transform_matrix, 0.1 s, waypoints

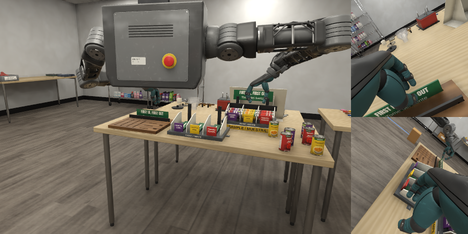R 372 -398 237, 0 0 -100, 14 99 0, 49, tips 15 15 124, 21 79 126, 4 79 125, -13 79 122. L 680 217 149, 12 -17 -98, -97 17 -15, 16, tips 15 -32 124, 24 -62 126, 6 -63 126, -10 -40 66. Base. Camera -834 -244 431, 95 21 -24, 21 -98 0
right matrix: -0.990 0.144 0.001 0.372 0.144 0.990 0.001 -0.398 -0.001 0.001 -1.000 0.237; gripper: 0.049; thumb: 0.015 0.015 0.124; index: 0.021 0.079 0.126; middle: 0.004 0.079 0.125; ring: -0.013 0.079 0.122
left matrix: -0.194 -0.973 0.123 0.680 -0.970 0.172 -0.170 0.217 0.144 -0.152 -0.978 0.149; gripper: 0.016; thumb: 0.015 -0.032 0.124; index: 0.024 -0.062 0.126; middle: 0.006 -0.063 0.126; ring: -0.010 -0.040 0.066
base: 0.000 0.000 0.000

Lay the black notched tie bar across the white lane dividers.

right matrix: -0.990 0.140 -0.003 0.372 0.140 0.990 0.000 -0.398 0.003 0.000 -1.000 0.236
left matrix: -0.182 -0.973 0.144 0.685 -0.981 0.170 -0.093 0.250 0.066 -0.159 -0.985 0.137; thumb: 0.015 -0.031 0.125; middle: 0.006 -0.062 0.126
